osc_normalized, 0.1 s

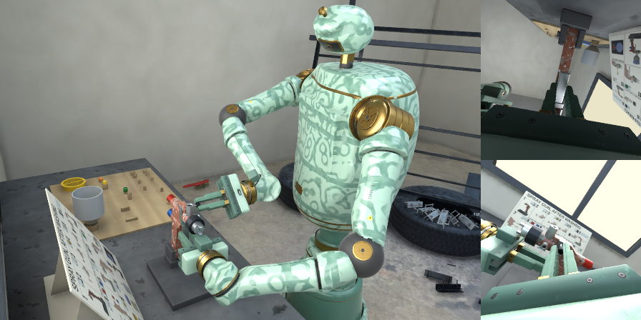R 476 154 233, 94 34 0, 24 -67 70, 11. L 513 177 155, 34 -94 0, 94 34 0, 17. Base. Camera 565 1014 708, -20 -91 -37, -98 20 4

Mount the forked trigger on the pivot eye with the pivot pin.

[0.012, 0.004, 0.000, 0.000, 0.000, 0.000, 1.00, 0.000, 0.000, 0.000, 0.000, 0.000, 0.000, 1.00, 0.000, 0.000, 0.000]
